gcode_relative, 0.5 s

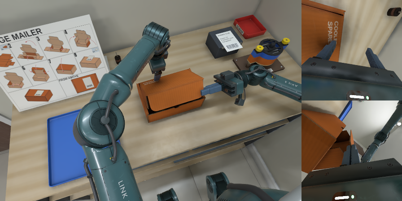R 459 -76 125, -2 100 0, -82 -1 57, 2. L 626 61 121, 26 0 -97, 97 0 26, 88. Base. Camera 196 174 678, 46 -10 -88, -29 -96 -5

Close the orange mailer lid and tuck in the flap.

T1 G91 G1 X-18.9 Y0.1 Z25.7 A-1.0 B39.4 C-0.3 S0.0
T2 G91 G1 X-5.3 Y-1.1 Z16.8 A-0.1 B0.5 C0.0 S88.3
